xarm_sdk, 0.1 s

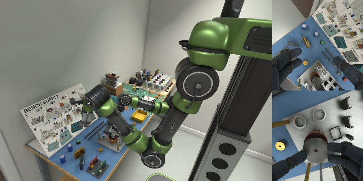R 459 103 868, 1 0 -100, -26 -96 -1, 34, tips 0 -27 129, 12 25 131, -12 25 131. L 534 268 1063, 37 4 -93, 67 -70 24, 62, tips 0 40 145, 12 -40 147, -12 -39 146. Base. Camera 67 709 1556, 36 -81 -46, -89 -44 9
right.set_servo_cartesian([458.6, 102.7, 868.1, -179.6, -0.5, -15.3])
right.set_gripper_position(231)
right.move_thumb(0.0, -26.8, 129.2)
right.move_index(11.5, 24.6, 131.3)
right.move_middle(-11.5, 24.5, 130.6)
left.set_servo_cartesian([534.3, 268.3, 1063.2, 165.4, -16.7, 48.1])
left.set_gripper_position(417)
left.move_thumb(0.0, 39.7, 145.4)
left.move_index(11.5, -39.7, 147.0)
left.move_middle(-11.5, -38.7, 146.5)
base.move(0.0, 0.0, 0.0)

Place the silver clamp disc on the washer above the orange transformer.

right.set_servo_cartesian([458.8, 102.7, 868.5, -179.5, -0.5, -15.3])
right.set_gripper_position(132)
right.move_thumb(0.0, -22.8, 127.2)
right.move_index(11.5, 21.6, 129.4)
right.move_middle(-11.5, 21.1, 129.2)
left.set_servo_cartesian([534.4, 268.2, 1063.2, 165.4, -16.8, 48.1])
left.move_thumb(0.0, 39.2, 145.4)
left.move_index(11.5, -39.4, 147.0)
left.move_middle(-11.5, -38.6, 146.5)
base.move(0.1, -0.2, 0.0)
